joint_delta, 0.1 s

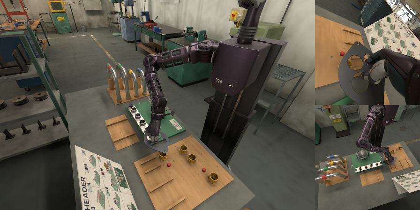R joints 66 54 -104 112 30 -38 53, 445 -132 117, 0 0 -100, 83 55 0, 17, tips 13 25 104, 20 55 105, 6 53 105, -8 35 49, -18 34 45. Torso joints 761. Base. Camera 785 266 741, -53 -60 -60, -76 65 1

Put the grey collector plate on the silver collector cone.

R518583486549525525459485t500504499i500497499m500498499r500499501l500500500 B500500500
